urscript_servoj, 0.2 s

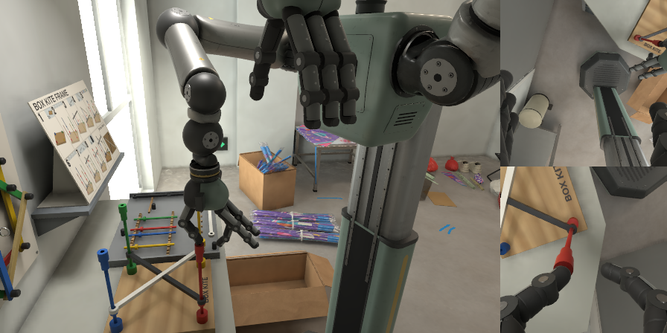R joints 100 7 -113 100 -66 7 37, 454 16 259, -1 1 -100, -83 56 2, 28, tips 0 -22 142, 23 101 130, 0 24 146, -23 102 130. L joints 163 35 -138 112 -76 51 -122, 438 260 603, 0 0 -100, 0 -100 0, 126, tips 0 76 145, 23 -74 147, 0 -74 147, -23 -74 147. Torso joints 912. Base. Camera 657 570 670, -44 -81 -38, -88 47 2
servoj([1.7489, 0.1188, -1.9746, 1.7492, -1.1501, 0.1171, 0.6455]) # right
rq_move(198) # right
set_thumb([0.000, -0.022, 0.142]) # right
set_index([0.023, 0.101, 0.130]) # right
set_middle([0.000, 0.024, 0.146]) # right
set_ring([-0.023, 0.102, 0.130]) # right
servoj([2.8428, 0.6140, -2.4069, 1.9523, -1.3283, 0.8952, -2.1308]) # left
rq_move(0) # left
set_thumb([0.000, 0.076, 0.145]) # left
set_index([0.023, -0.074, 0.147]) # left
set_middle([0.000, -0.074, 0.147]) # left
set_ring([-0.023, -0.074, 0.147]) # left
set_torso([0.912])
set_base([0.000, 0.000, 0.0000])

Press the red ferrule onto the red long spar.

servoj([1.7428, 0.1266, -1.9708, 1.7456, -1.1479, 0.1313, 0.6338]) # right
rq_move(187) # right
set_thumb([0.000, -0.027, 0.146]) # right
set_index([0.023, 0.103, 0.129]) # right
set_middle([0.000, 0.025, 0.146]) # right
servoj([2.8426, 0.6089, -2.4088, 1.9440, -1.3306, 0.8997, -2.1375]) # left
set_torso([0.910])
set_base([0.000, 0.000, 0.0003])
